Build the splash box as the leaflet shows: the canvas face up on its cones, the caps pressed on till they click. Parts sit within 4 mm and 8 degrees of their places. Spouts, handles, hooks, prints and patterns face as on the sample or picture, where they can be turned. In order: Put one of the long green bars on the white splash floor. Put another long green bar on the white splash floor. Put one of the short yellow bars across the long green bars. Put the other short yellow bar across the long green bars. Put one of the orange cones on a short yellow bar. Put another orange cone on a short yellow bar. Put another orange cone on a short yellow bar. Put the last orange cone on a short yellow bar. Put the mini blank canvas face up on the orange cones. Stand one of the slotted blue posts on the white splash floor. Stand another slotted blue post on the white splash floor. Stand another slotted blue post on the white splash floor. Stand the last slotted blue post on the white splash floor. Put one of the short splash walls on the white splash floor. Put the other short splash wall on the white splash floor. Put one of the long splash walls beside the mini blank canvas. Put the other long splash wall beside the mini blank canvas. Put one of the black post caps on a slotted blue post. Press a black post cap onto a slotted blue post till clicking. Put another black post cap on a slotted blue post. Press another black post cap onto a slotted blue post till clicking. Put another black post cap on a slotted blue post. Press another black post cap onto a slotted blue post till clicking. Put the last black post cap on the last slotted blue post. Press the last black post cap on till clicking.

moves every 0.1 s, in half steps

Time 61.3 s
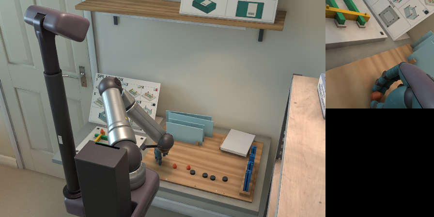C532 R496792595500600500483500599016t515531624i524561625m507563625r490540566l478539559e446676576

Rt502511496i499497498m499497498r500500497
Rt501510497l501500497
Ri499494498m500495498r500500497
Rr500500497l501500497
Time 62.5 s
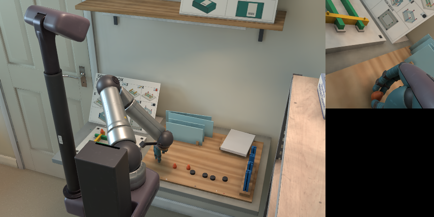C532 R494787596500600500481500598013t514533624i524561625m506562625r491541557l479540552e444673574

R422438523502476501500e447436451
R388446534501464503500e437440445
R361460543501454503500r500501499l500501499e433452444
R346472549501446503500e436466447
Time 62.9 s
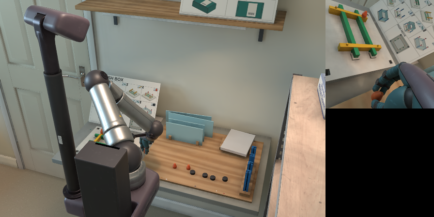C532 R475779602499600501461499592013t514533624i524561625m506562625r490542556l478541551e434663566

R340482548501442504500e442480455
R337490550501438504500e449492465
R337494550501436504500e455502473
R339496550501436504500e459512479
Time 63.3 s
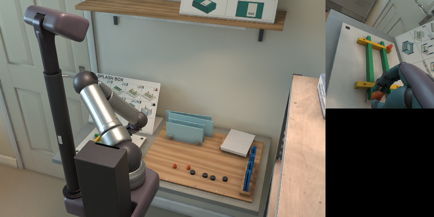C532 R448777611497600500431498572013t514533624i524561625m506562625r490542556l478542551e425661559

R339498550501440504500e461520484
R339498550501442504500e462528488
R344502548501448504500
R357504544501456503500
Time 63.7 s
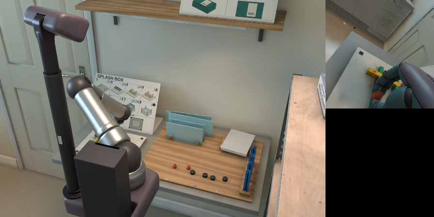C532 R421778619496600498411497546013t514533624i524561625m506562625r490542556l478542551e419665557

R381508536501468503500
R410512525501480503500
R443512516
hold
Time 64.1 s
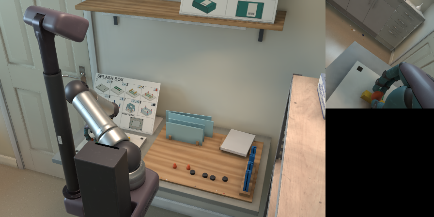C532 R406780624495600498406496535013t514533624i524561625m506562625r490542556l478542551e415670557

hold
R499498497500500500500
R501498498
hold
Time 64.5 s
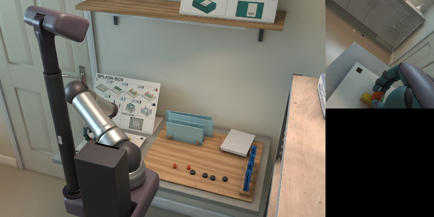C532 R405780624495600498406496535013t514533624i524561625m506562625r490542556l478542551e415670557

hold
hold
hold
R503498497
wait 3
R501502496499500502500
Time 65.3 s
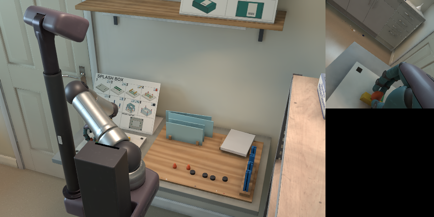C532 R405780624495600498406496535013t514533624i524561625m506562625r490542556l478542551e415671557

R501506496499500504500
R501510496
R501510498
hold
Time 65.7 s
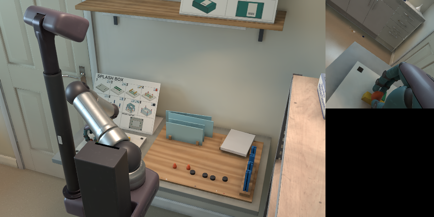C532 R405782624494600497406495535013t514533624i524561625m506562625r490542556l478542551e416672558

R498504499
R499502497
R502502494
R504500495
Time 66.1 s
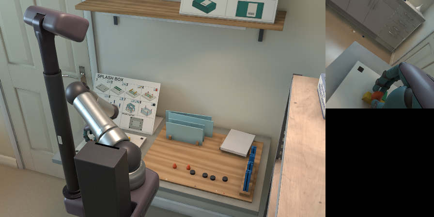C532 R405783624494600497406495535013t514533624i524561625m506562625r490542556l478542551e416672559

R505500498
R503504499
R501508498
hold
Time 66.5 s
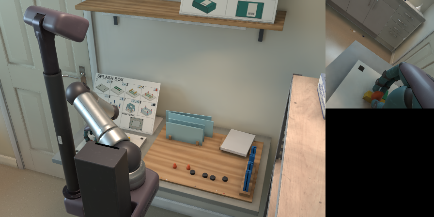C532 R405784624494600497406495535013t514533624i524561625m506562625r490542556l478542551e416673559

hold
R501500498
hold
hold
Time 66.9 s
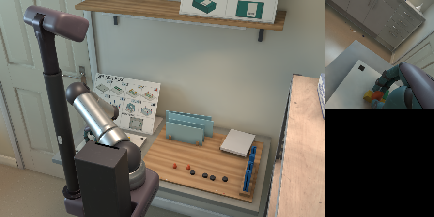C532 R405784624494600497406495535013t514533624i524561625m506562625r490542556l478542551e416673559

Rt500506499i499496499r500501500
Rt500502500i500499500m500499500r500501500
Rt500499500i500501500m500501500r500499500
Rt500497500i500503500m500504500r500499500
Rt500495500i500505500m500505500
